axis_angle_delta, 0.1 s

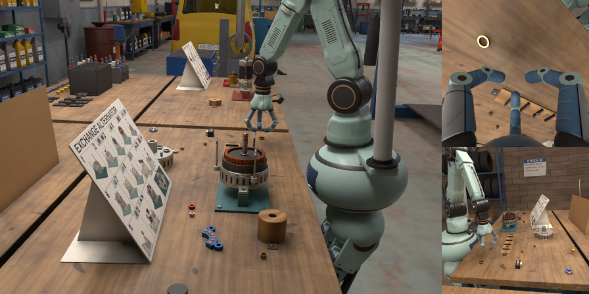R 268 -182 60, 1 0 -100, -5 100 0, 38, tips 0 -27 133, 23 13 132, -23 14 133. Base. Camera 358 1418 536, 4 -95 -32, -100 -5 3

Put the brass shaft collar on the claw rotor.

position: -0.5 -2.9 -0.5; rotation: -0.48 -0.18 -0.86 0.9; gripper: 3.8; thumb: 0.0 0.0 0.0; index: 0.0 0.0 0.0; middle: 0.0 0.0 0.0
